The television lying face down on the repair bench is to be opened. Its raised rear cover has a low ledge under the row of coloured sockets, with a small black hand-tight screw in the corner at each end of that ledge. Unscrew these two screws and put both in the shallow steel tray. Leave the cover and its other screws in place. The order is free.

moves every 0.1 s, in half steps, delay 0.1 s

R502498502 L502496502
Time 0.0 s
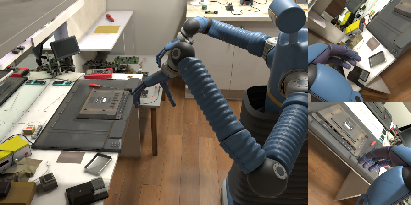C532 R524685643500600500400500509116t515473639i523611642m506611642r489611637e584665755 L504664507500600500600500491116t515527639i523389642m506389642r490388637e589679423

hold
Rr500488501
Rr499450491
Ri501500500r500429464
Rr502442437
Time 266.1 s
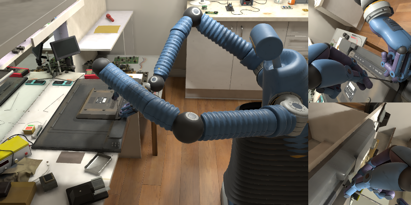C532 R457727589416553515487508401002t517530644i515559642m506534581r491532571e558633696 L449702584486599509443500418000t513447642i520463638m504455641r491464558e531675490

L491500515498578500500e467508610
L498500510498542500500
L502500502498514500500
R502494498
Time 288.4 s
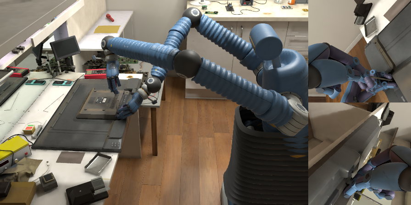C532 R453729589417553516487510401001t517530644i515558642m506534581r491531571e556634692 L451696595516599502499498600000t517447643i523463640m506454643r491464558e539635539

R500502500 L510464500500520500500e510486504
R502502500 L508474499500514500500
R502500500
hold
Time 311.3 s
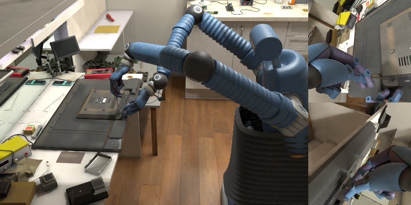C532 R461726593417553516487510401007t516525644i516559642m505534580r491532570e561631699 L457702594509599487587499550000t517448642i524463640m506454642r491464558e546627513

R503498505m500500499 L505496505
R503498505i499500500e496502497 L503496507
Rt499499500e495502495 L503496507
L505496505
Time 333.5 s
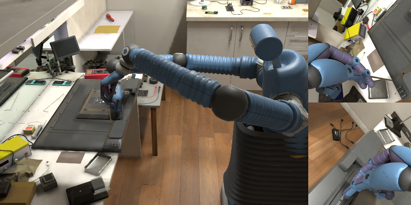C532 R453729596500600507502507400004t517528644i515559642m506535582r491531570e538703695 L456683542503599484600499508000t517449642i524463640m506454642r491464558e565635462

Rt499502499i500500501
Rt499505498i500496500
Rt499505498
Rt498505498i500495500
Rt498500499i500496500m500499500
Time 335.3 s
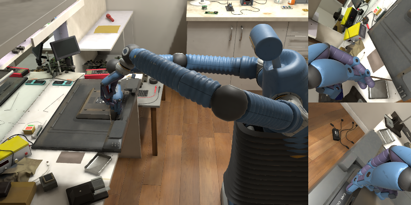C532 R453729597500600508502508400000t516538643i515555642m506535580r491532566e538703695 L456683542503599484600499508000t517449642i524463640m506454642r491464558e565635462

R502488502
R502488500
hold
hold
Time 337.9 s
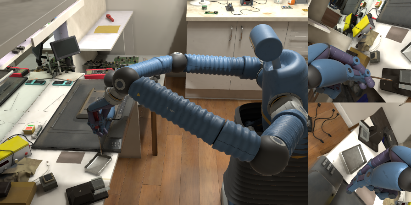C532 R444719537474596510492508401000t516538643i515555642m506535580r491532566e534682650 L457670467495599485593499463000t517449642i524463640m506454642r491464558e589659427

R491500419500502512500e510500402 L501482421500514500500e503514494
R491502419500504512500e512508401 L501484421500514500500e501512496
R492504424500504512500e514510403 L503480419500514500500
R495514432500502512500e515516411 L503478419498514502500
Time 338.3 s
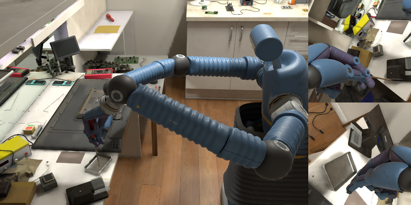C532 R441720520468594511489508401000t516538643i515555642m506535580r491532566e536681632 L457667449494599486589499454000t517449642i524463640m506454642r491464558e591661425

R497524445500502510500e515522423 L502482427498514502500t496478492
R498530463 L503486456500510500500
R499534480 L502492486
R501522494 L502494502
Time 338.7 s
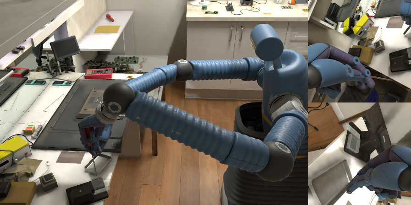C532 R440726512464592512488508401000t516538643i515555642m506535580r491532566e538685623 L457665439492599486585499448000t516449642i524463640m506454642r491464558e591662425

R504506499
hold
hold
hold
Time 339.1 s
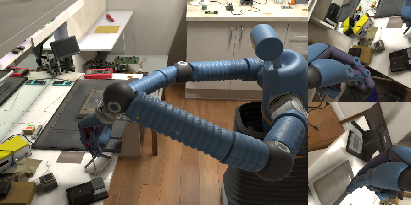C532 R440728511463592512488508401000t516538643i515555642m506535580r491532566e538686623 L457665439492599486585499448000t516449642i524463640m506454642r491464558e591662425

L502496502
hold
hold
hold
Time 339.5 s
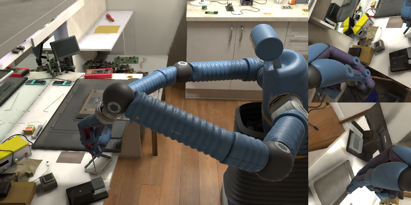C532 R440728511464592512488508401000t516538643i515555642m506535580r491532566e538686623 L457665439492599486585499448000t516449642i524463640m506454642r491464558e591662425

R504494503 L503494505
L503494505
hold
hold
R502514502
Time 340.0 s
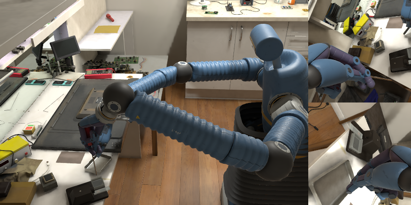C532 R440728511464592512488508401000t516538643i515555642m506535580r491532566e538686623 L457665439492599486585499448000t516449642i524463640m506454642r491464558e591662425

R500532500
R500540500
R502534500
R504526503
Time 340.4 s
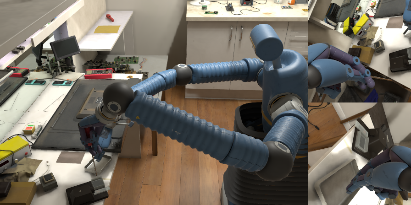C532 R440736511464592512488508401000t516538643i515555642m506535580r491532566e537690623 L457665439493599486585499448000t516449642i524463640m506454642r491464558e591662425

R504516503
R504508503e504510478
R504506503
R502502502
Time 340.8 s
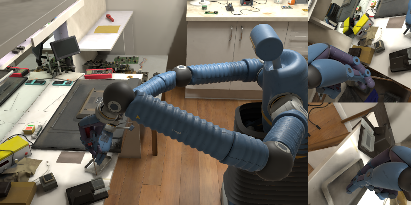C532 R440739511464592512488508401000t516538643i515555642m506535580r491532566e537691624 L457665439492599486585499448000t516449642i524463640m506454642r491464558e591662425

R502500502
hold
hold
hold
Rt500502500i500498500m500500498
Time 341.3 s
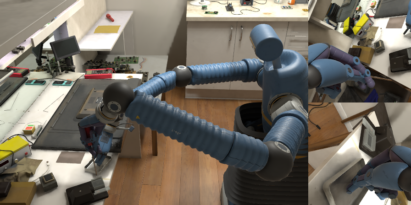C532 R440740511464592512488508401000t516538643i515555642m506535580r491532566e537692624 L457665439492599486585499448000t516449642i524463640m506454642r491464558e591662425

R504496503t500499500i500501500m500500499
Rm500500499
Rm500500499
Rt499499500i500501500m500500499
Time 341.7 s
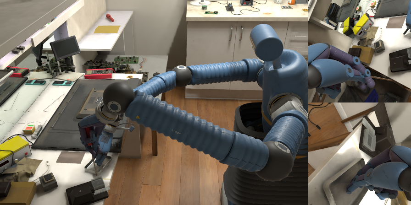C532 R440740511464592512488508401000t517537643i515556642m506535580r491532566e537692624 L457665439492599486585499448000t516449642i524463640m506454642r491464558e591662425

Rt499498500i500502500
Rt499494501i500506500m500500499
Rt499491501r500499502
Rt499491501m500499500r500499503
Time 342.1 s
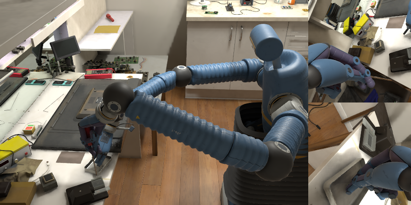C532 R440740511464592512488508401000t517534644i515559642m506535581r491532566e537692624 L457665439492599486585499448000t516449642i524463640m506454642r491464558e591662425

Rt498493500r500499504
hold
hold
hold
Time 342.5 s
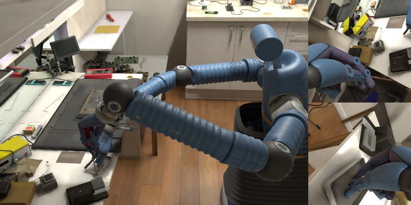C532 R440740511464592512488508401004t516529644i515561642m506533581r491531570e537692624 L457665439492599486585499448000t516449642i524463640m506454642r491464558e591662425

hold
R504494501
R504488501
R502478502
R502466502i500499500
R504454503i500498500
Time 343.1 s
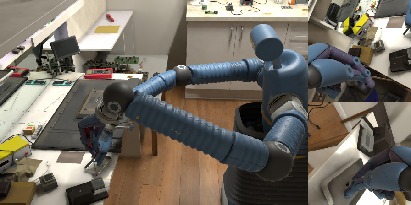C532 R439736511464592512488508401004t516529644i515561642m506533581r491531570e537690623 L457665439492599486585499448000t516449642i524463640m506454642r491464558e591662425

R506444503i500497500
R505442507i500497500
R508450515i500497500
R507466519e502488500
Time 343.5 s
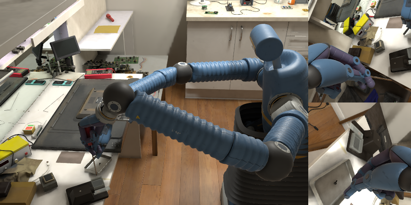C532 R440726512463592512488508401002t516529644i515559642m506533581r491531570e537685624 L457665439492599486585499448000t516449642i524463640m506454642r491464558e591662425

R506482513
hold
hold
hold
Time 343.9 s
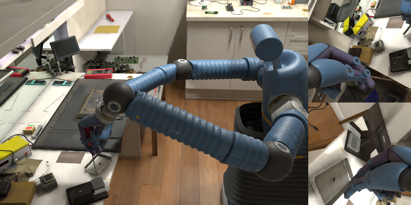C532 R440724513464592512488508401002t516529644i515558642m506533581r491531570e537683626 L457665439492599486585499448000t516449642i524463640m506454642r491464558e591662425

R510490526498506502500
R516484549494510501500
R518480564492512501500
R520480560494512501500e493488568 L502494511
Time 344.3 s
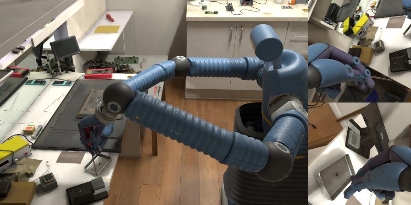C532 R442722521463592511482504402002t516529644i515558642m506533581r491531570e535682639 L457665440492599486585499448000t516449642i524463640m506454642r491464558e591662425

R521482556494514499500m500501500e496486560 L503496541500510500500
R519482556494514499500e498490559 L504496576500520500500
R519484558494512499500e499492557 L502496596500524500500
R518484560494512501500 L504498600500526500500
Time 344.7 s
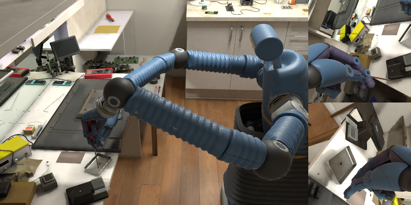C532 R446720533464593510473500404002t516529644i515558642m506533582r491531570e534677655 L457665452491599487579499439000t516449642i524463640m506454642r491464558e589661426

R518484560494512499500 L504498600500526500500
R519484558494512499500 L504498600500526500500e470498519
R521484556494514499500 L502498598500524500500e472494522
R521482558494514501500 L504498598502524500500e472494522
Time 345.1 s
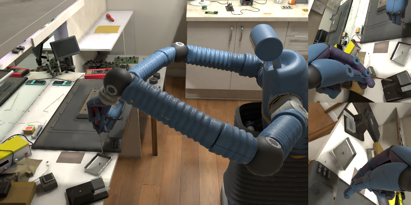C532 R450717544465593509464496407002t516529644i515558642m506533582r491531570e535674669 L457666472489599488567498425000t516449642i524463640m506454642r491464558e585660429

R519484558494512501500t499497499 L504500600502526500500e465498525
R519486558494512501500 L502500600500526500500e461498528
R519488558494514499500 L502504598500524500500e459498530
R519484558494514499500 L502502600500524500500e460496532
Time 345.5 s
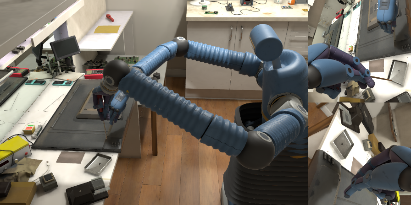C532 R453715556465593508455491411001t516530644i515558642m506533582r491531570e538671682 L457667493487599490552499415000t516449642i524463640m506454642r491464558e578658434

R521486558494512499500 L502502598502524500500e460494534
R521488558494512501500 L502504600502526500500
R518490560494512501500 L502506600500526500500
R519490558494514499500e514498547 L501506602500526500500e452500543
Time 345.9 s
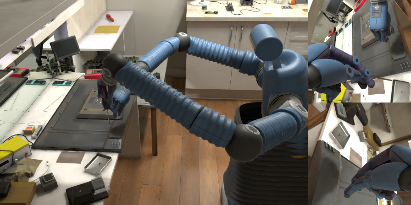C532 R457713568465594507448487416001t516530644i515558642m506533582r491531570e542670695 L456668514485599493536499407000t516449642i524463640m506454642r491464558e571657441

R519490558494514499500e517496545 L501504602500524500500e454498545
R519488558496512501500t499496500e517500545 L502506600500524500500e454500547
R519492558494512501500e516506547 L502508600502526500500e451502551
R519492558494514501500 L499508601502526500500e450500555
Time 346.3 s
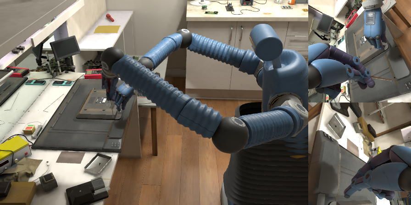C532 R460712580466594506440484422002t516529644i515558642m506533582r491531570e546669706 L456671535484599496518499402000t516449642i524463640m506454642r491464558e562656450

R519492558494514499500 L501508602500524500500e450504557
R519492558494512499500 L501506602500524500500e449504561
R521496558494512499500 L502512600500524500500e447510564
R519496558494512501500 L499512601500526500500e450510567
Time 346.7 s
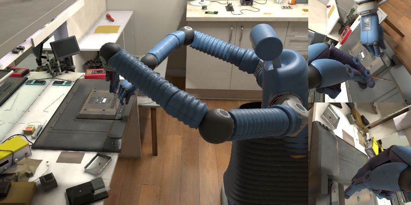C532 R463711592467594505433480428002t516529644i515558642m506533582r491531570e551669717 L455673555484599499501499400000t516449642i524463640m506454642r491464558e553655461

R519496556494512501500 L501514602500526500500e449506573
R519496558496514501500 L501510602502526502500e451508573
R521496558496514499500 L503510602502524502500e451510577
R521498558494514499500 L501514602500524500500e449514585
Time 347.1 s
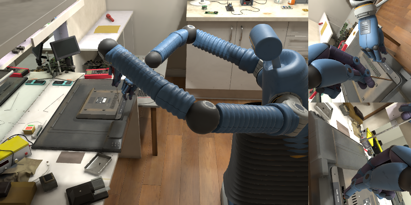C532 R467711604466594505427477436002t516529644i515558642m506533582r491531570e557670727 L455676577483599502482499402000t516449642i524463640m506454642r491464558e544656475

R519498558494512501500 L499514603500524500500e453512589
R519500558494512501500 L501516604500526500500e454514594
R519502558494512499500 L501516604500526500500e458518596
R519500558494514501500 L501514604500524502500e459520601
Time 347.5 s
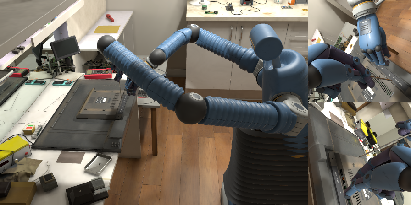C532 R470712616467594503421474444002t516529644i515558642m506533582r491531570e564672737 L454680598484599505464499407000t516449642i524463640m506454642r491464558e535657493

R519502556494514501500 L501518602500524502500e463520603
R519502556494512501500 L501518602500524500500e468518608
R519502554494512499500 L501516602502526500500e471520613
R519502556496512499500 L501520602502526502500e475524615
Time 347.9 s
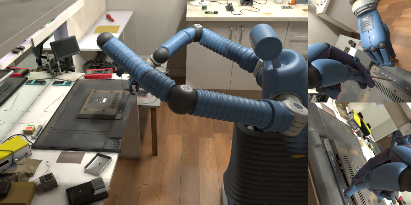C532 R474713628467594502417471453002t516529644i515558642m506533582r491531570e571674746 L454685620485599507448499414000t516449642i524463640m506454642r491464558e529660513

R519504554496514501500 L501522602500524502500e480526622
R519504554494514501500 L501520602500524500500e486524632
R519506554494512501500 L501520602500524500500e493524641
R517508554494512499500 L503520594500524502500e499526638
